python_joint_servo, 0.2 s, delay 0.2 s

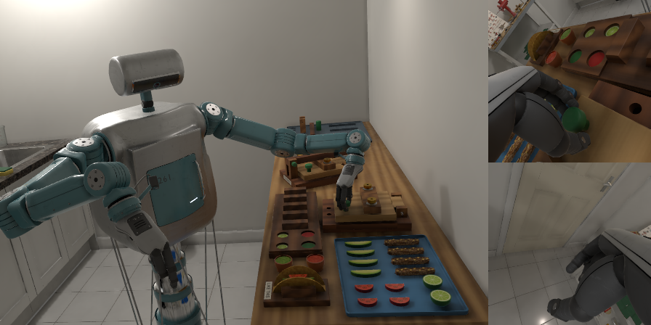R joints 79 63 -58 95 -115 76 -134, 563 -375 275, 3 16 -99, 97 -25 -1, 29, tips 15 17 124, 15 77 125, 6 43 74. L joints 49 47 -20 56 84 -97 -88, 489 428 90, 0 1 -100, -17 99 1, 36, tips 15 -22 124, 24 -73 126, 6 -72 125. Torso joints 368. Base. Camera 1216 -787 734, -67 68 -31, 73 67 -11
right.servo_j([1.385, 1.101, -1.015, 1.659, -1.999, 1.326, -2.337])
right.gripper.move(0.029)
right.move_thumb(0.015, 0.017, 0.124)
right.move_index(0.015, 0.077, 0.125)
right.move_middle(0.006, 0.043, 0.074)
left.servo_j([0.852, 0.814, -0.351, 0.982, 1.466, -1.691, -1.535])
left.gripper.move(0.036)
left.move_thumb(0.015, -0.022, 0.124)
left.move_index(0.024, -0.073, 0.126)
left.move_middle(0.006, -0.072, 0.125)
torso.move(0.368)
base.move(0.000, 0.000, 0.000)

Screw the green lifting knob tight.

right.servo_j([1.385, 1.101, -1.016, 1.659, -2.000, 1.325, -2.337])
right.gripper.move(0.028)
left.servo_j([0.359, 0.951, -0.089, 1.579, 1.245, -1.195, -0.467])
left.move_thumb(0.016, -0.022, 0.124)
left.move_index(0.024, -0.072, 0.126)
